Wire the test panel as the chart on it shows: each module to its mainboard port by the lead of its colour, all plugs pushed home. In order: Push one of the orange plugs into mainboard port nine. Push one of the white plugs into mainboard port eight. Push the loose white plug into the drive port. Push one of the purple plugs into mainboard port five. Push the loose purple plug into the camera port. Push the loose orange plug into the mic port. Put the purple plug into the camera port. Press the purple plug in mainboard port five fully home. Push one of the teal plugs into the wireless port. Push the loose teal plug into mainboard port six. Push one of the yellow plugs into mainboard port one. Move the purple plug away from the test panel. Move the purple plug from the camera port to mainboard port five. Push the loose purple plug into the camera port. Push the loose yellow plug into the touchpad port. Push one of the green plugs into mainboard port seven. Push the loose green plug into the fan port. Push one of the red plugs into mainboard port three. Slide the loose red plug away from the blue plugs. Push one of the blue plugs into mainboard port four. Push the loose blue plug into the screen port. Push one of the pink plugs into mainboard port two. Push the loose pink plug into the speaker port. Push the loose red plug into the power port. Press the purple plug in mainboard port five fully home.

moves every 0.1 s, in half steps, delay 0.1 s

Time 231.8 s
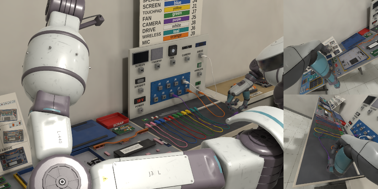C522 R625714730496600493404495474009t524538633i526579635m509554593e686642643 L440600524501600499563499422119t521514652i530370654m506370654e462615414

hold
hold
hold
R502498499502516499500e538488489
R502496499502534499500t500497500i500503500
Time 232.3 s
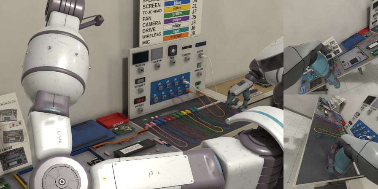C522 R625714730497600493403495475009t524537633i526579635m509554593e689641642 L439600524501600499563499423119t521514652i530370654m506370654e462615414

R504494500501538502500
R502496499501536502500
R502496499501538502500
R502498499501538502500
R502496499501538502500e549482480
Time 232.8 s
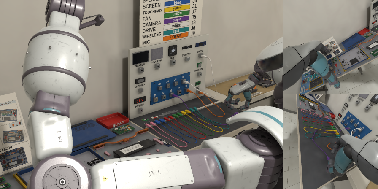C522 R626713730496600495400496506013t524535633i526582635m509554593e702639637 L440600524501600499563499422119t521514652i530370654m506370654e462615414

R502496499501536502500
R502496499501536502500
R501498497501538502500
R502498499498538504500
R502496499496536505500
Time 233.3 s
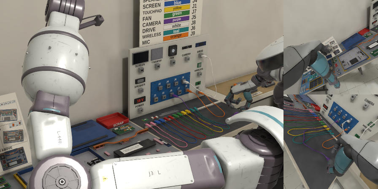C522 R626712730493600497410496544013t524535633i526582635m509554593e715634631 L439600525501600499563499422119t521514652i530370654m506370654e462615414

R502498499495536503500
R501498497496536505500
R501498497496536505500
R501498497494536506500e517484490
R502498499494536506500
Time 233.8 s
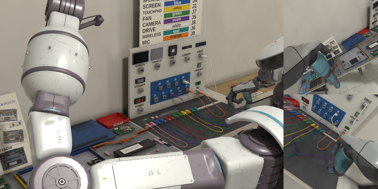C522 R626712730489599495429496570013t524535633i526582635m509554593e719632629 L439600525501600499563499422119t521514652i530370654m506370654e462615414

R502500499496536505500
R501500497497536507500
R501500497497536507500
R502500499497538507500
R500500500497538507500
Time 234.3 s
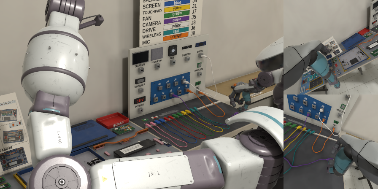C522 R626712729481598496457496590013t524535633i526582635m509554593e723630627 L439600525501600499563499422119t521514652i530370654m506370654e462615414

R499500498497536507500
R500500496499536505500
R501502497500536507500
R501502497500536507500
R499502498500538507500
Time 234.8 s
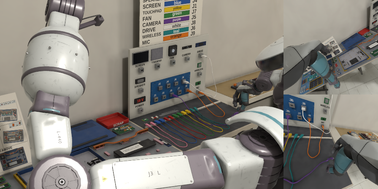C522 R626712729474597501491496599013t524535633i526582635m509554593e724631625 L439600524501600499563499422119t521514652i530370654m506370654e462615414

R498502497500538507500
R498502497500536507500e489498509
R499502498501536506500
R498502497501536506500
R500504496501536506500
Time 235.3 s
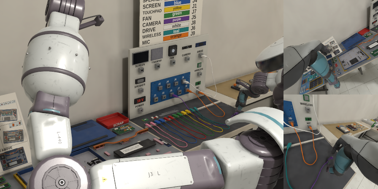C522 R626712729469594512526496597013t524535633i526582635m509554593e723631627 L439600525501600499563499422119t521514652i530370654m506370654e462615415

R499504498501536506500
R499504498501538506500
R498504497503538505500
R498504497503536505500
R496504498503536505500
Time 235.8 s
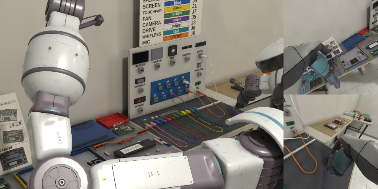C522 R626712729470592525558497581013t524535633i526582635m509554593e718633629 L439600525501600499563499422119t521514652i530370654m506370654e462615415

R496504498502536503500
R499506498504538502500e463504520
R498506497505538504500
R498506497505536504500
R498508497504536502500
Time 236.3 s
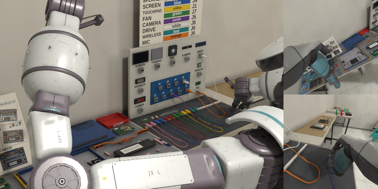C522 R626713728477589540584498554013t524535633i526582635m509554593e708636635 L439600524501600499563499423119t521514652i530370654m506370654e462615414

R497506499504538502500
R497508499505538501500
R496508498504538500500e450510521
R496506498503538501500e445510522
R495504499500536500500
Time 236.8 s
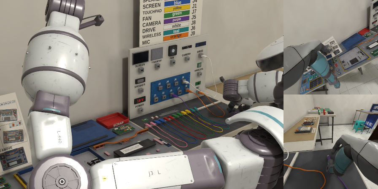C522 R626714729490585551598498521013t524535633i526582635m509554593e696639640 L439600525501600499563499422119t521514652i530370654m506370654e462615414

R496508498497536499500
R497506499497538499500
R497506499499536498500e446512514
R497504499499522498500
hold
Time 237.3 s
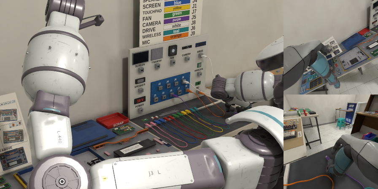C522 R626715728507586551599498489013t524535633i526582635m509554593e684643643 L439600525501600499563499423119t521514652i530370654m506370654e462615414

hold
hold
hold
hold
R498502501
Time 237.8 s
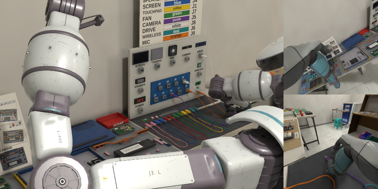C522 R626715728508586551599498488013t524535633i526582635m509554593e683643643 L440600524501600499563499422119t521514652i530370654m506370654e462615414

hold
R498500501
hold
hold
hold
R501510513498508501500t500499500i500501500
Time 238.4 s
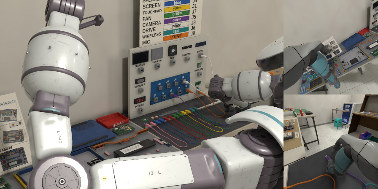C522 R625716728508586551599498488013t524535633i526582635m509554593e683643643 L439600524501600499563499422119t521514652i530370654m506370654e462615414

R501520525497514502500
R500524519
R500522507499502498500
R503514501
R502506499
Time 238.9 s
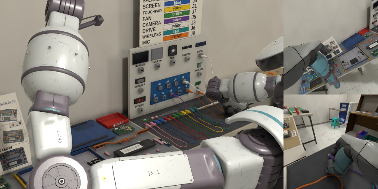C522 R626721732511587548598498481014t524534633i526583635m509554593e677645644 L439600525501600499563499422119t521514652i530370654m506370654e462615414

R504504495
R506504494t499502500i500498500
R504504495
R502506496i500498499m500500499
R501506497t499505499i500495498m500500496
